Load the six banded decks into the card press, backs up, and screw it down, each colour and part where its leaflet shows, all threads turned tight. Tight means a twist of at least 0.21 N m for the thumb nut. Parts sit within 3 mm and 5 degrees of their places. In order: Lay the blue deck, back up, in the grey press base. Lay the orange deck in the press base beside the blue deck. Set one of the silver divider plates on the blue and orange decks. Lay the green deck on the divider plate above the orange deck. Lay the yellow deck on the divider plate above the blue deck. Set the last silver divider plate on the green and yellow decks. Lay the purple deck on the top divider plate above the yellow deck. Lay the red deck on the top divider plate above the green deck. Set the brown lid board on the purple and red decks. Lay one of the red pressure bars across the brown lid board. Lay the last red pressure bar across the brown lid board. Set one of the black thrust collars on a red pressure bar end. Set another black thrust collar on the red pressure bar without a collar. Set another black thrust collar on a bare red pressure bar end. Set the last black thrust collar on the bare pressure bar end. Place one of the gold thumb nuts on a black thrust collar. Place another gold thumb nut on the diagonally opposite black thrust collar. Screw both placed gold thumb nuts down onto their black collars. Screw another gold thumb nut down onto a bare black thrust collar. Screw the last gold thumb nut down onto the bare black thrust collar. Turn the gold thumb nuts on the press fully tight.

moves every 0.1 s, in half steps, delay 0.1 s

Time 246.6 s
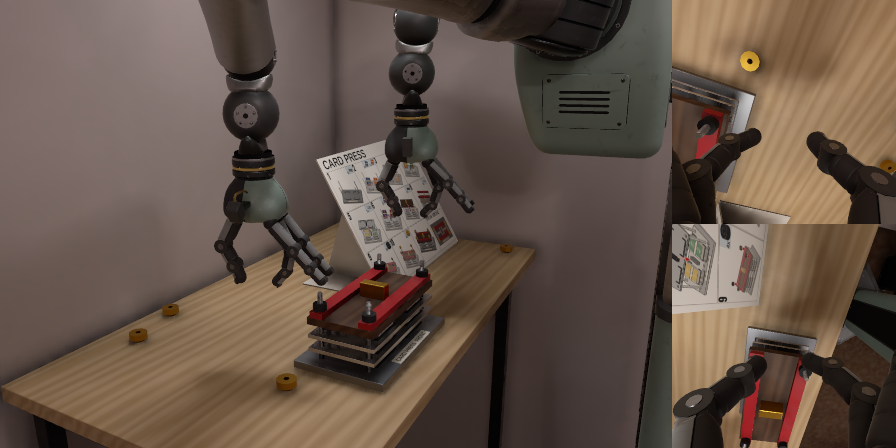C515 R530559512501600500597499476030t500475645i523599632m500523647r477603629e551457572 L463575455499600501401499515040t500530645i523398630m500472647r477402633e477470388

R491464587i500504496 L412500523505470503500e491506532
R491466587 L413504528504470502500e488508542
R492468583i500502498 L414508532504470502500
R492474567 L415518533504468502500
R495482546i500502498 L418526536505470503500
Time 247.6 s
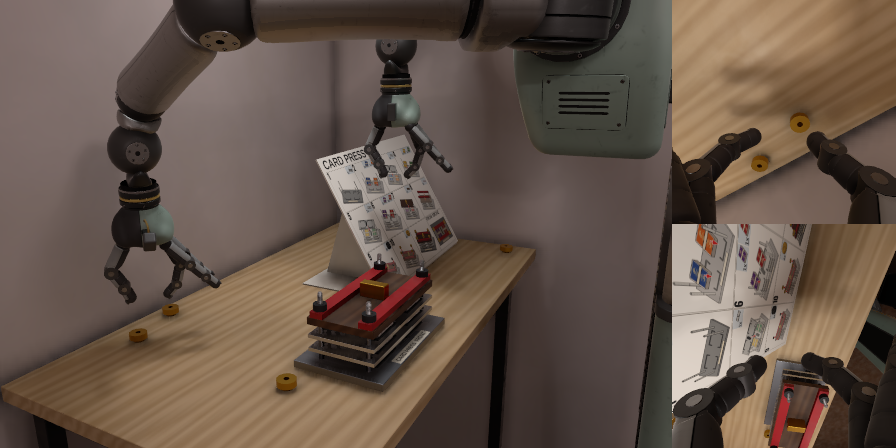C515 R526551535500600500597500476030t500475645i523596635m500523647r477602629e571452587 L419591472497600508408500461040t500530645i523398630m500472647r477402633e472485419

L467528520503484503500
L484514512503492503500
hold
Lr500496496
hold
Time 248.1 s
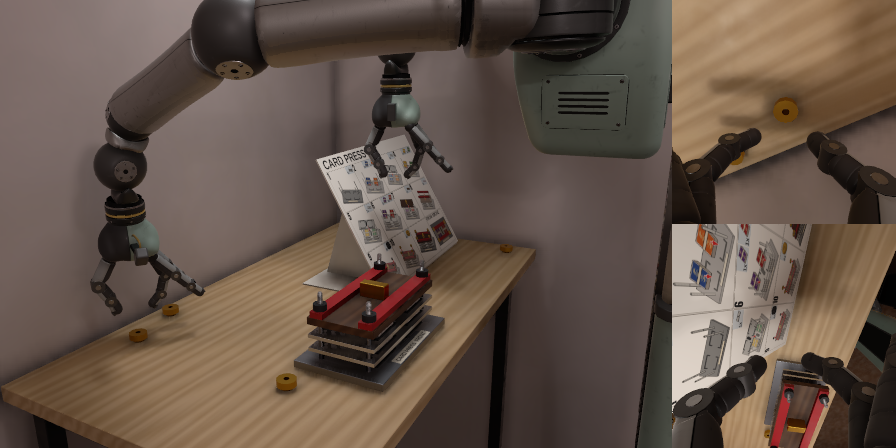C515 R526551535500600500597500476030t500475645i523596635m500523647r477602629e571452587 L415595475495599509411500454040t500530645i523398630m500472647r477403634e473490426

hold
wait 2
R502500499 Lr500496497
hold
hold
Lr500496496
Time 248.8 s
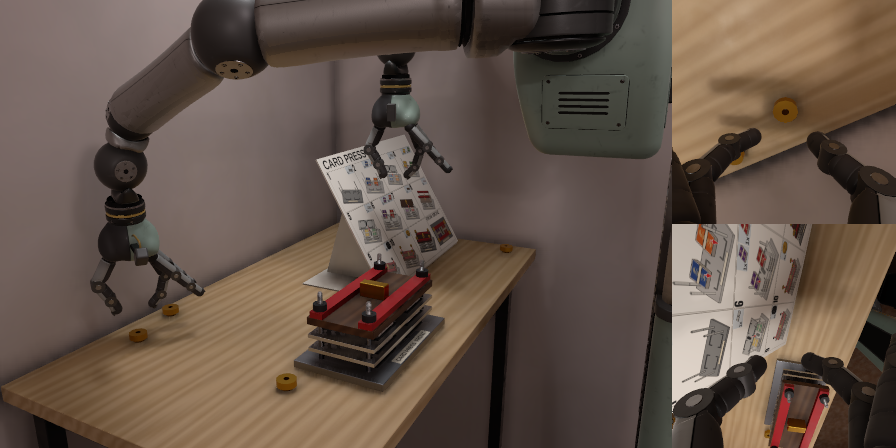C515 R526551535500600500597500476030t500475645i523596635m500523647r477602629e571452587 L415595475495599509411500454040t500530645i523398630m500472647r477400632e473490426

hold
L503508497r500496497
L503528497
L503544497
L502548499500498500500r500499499
L502540499
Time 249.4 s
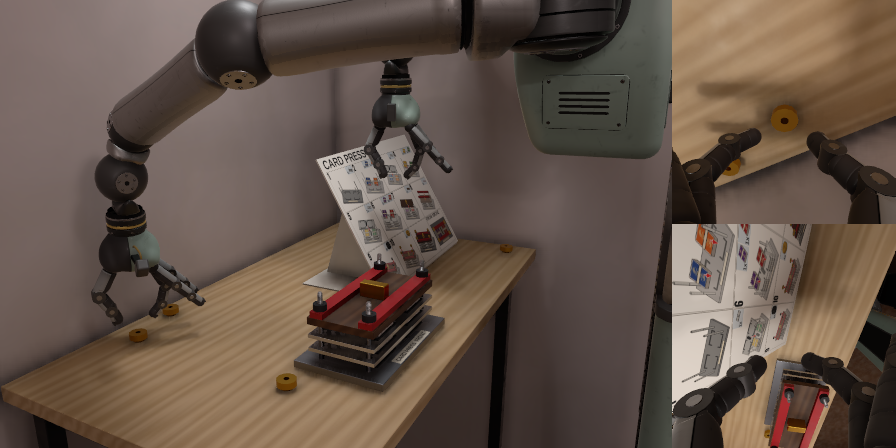C515 R526551535500600500597500476030t500475645i523596635m500523647r477602629e571452587 L414602474495599509411500454040t500530645i523398630m500472647r477397629e474496429

L503526497500500500500
L504514499
hold
hold
hold
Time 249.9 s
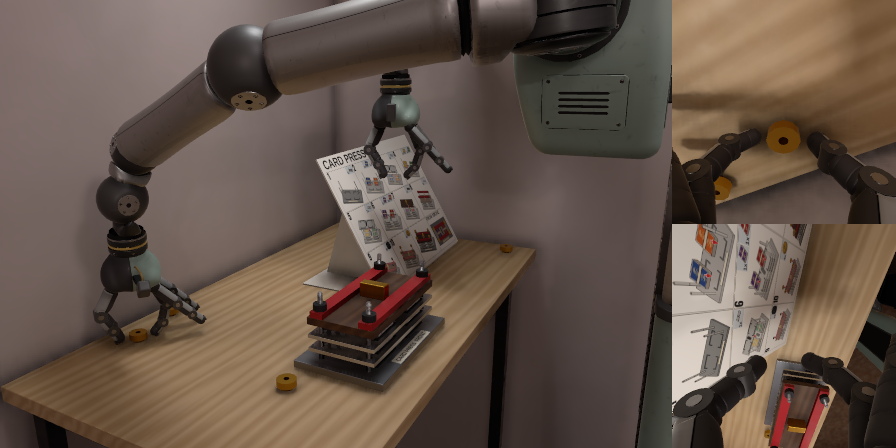C515 R526551535500600500597500476030t500475645i523596635m500523647r477602629e571452587 L414608474495599509411500454040t500530645i523398630m500472647r477398629e475499432

hold
hold
L505498496
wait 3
Lt500496500m500503500
L504500499t500495500m500505500
Lt500495500
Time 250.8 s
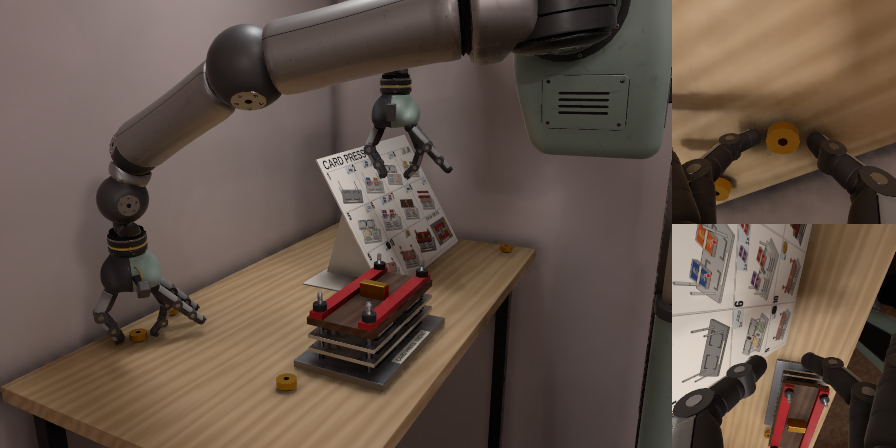C515 R526551535500600500597500476030t500475645i523596635m500523647r477602629e571452587 L414608474495599509411500454037t500528645i523398630m500474647r477398629e475499432

Lt500495500m500505500
Lt500495500m500505500
Lt500495500m500505500
Lt500495500m500505500
Lt500495500m500502500
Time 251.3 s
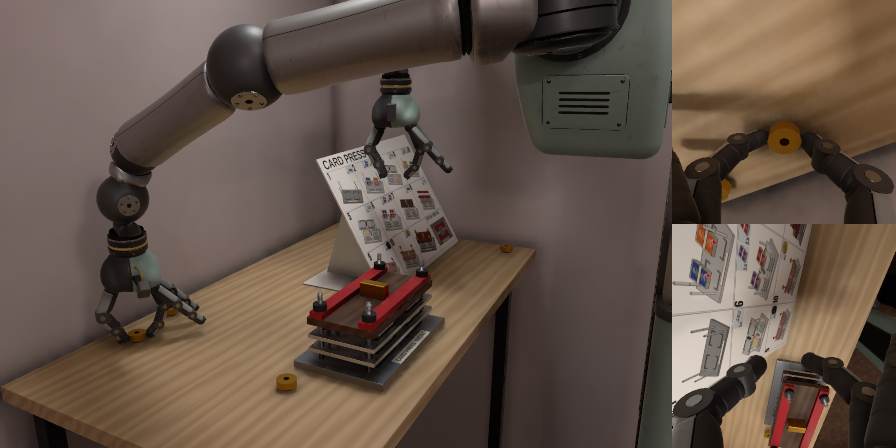C515 R526551535500600500597500476030t500475645i523596635m500523647r477602629e571452587 L414608474495599509411500454026t500523645i523398630m500480647r477398629e475499432

L506498498t500498499m500504499
L506490498t500495498i500502502m500509497r500504503
L509468498500506500500t500494497i500506505m500511496r500506505
L512442495500514500500t500493498i500508507m500511496r500506505
L526424491500530500500i500507506m500510497r500506505e486436456
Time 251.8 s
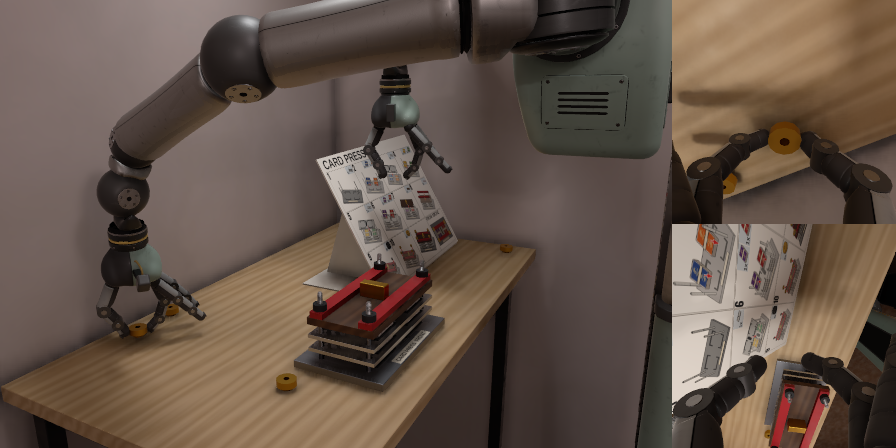C515 R526551535500600500597500476030t500475645i523596635m500523647r477602629e571452587 L415601474495599509409500459024t500522645i523402634m500481646r477402633e473494427

Re499494498 L548416485500544500500i500506505r500506505e489424441
L560416480500550500500i500506504r500507505e493424437
L565420481500552500500r500507504
L574432479499554498500
L578438477499554498500i500505503r500506504
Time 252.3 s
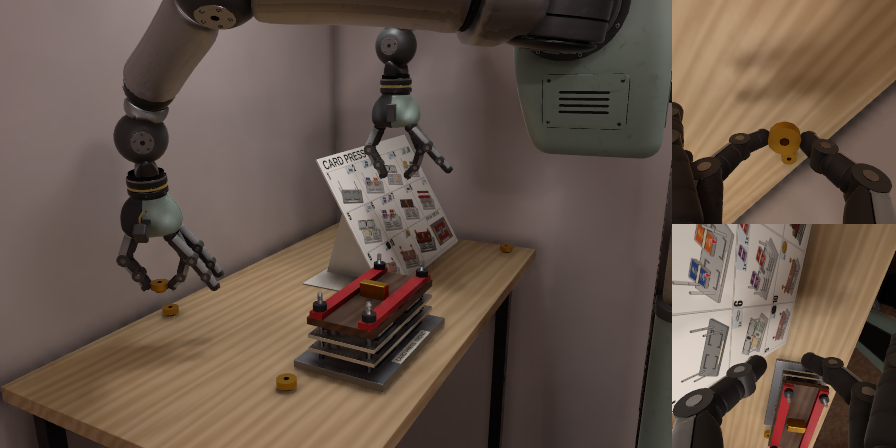C515 R526551535500600500597500476030t500475645i523596635m500523647r477602629e571452587 L431580470499599510400499504024t500522645i523410639m500481646r477412640e472474408

L586450474499554498500i500506503r500507504
L591460474500552497500
L596472473499552498500i500505502r500503502
L596482473500552500500i500505502r500503501e513478463
L597488472500554500500i500505502e512482468
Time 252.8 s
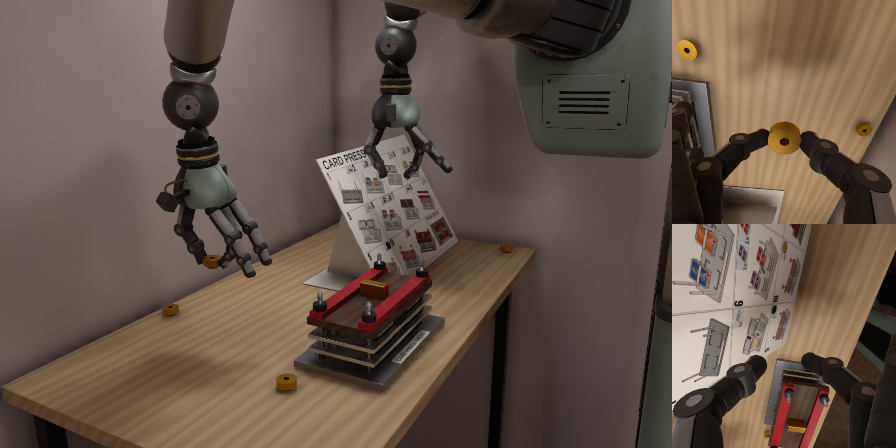C515 R526551535500600500597500476030t500475645i523596635m500523647r477602629e571452587 L459570462505599509418499557024t500522645i523419643m500481646r477419644e476465393

L598494473499554498500i500504502r500501500e508500469
L598498473499552498500r500502501e505516469
L596500473499550498500e505510475
L596498473499550498500e504500483
L591498474499550498500e503496495
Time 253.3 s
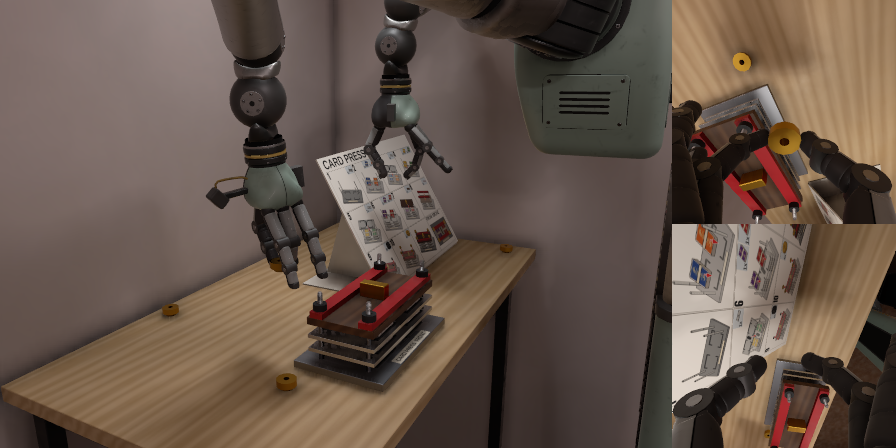C515 R526551535500600500597500476030t500475645i523596635m500523647r477602630e571452587 L483570455509599505451500587024t500522645i523422645m500481646r477422645e479466385

L572498480500540500500e502496496
L554500486500528500500e500498500
L530500492499514498500
hold
hold
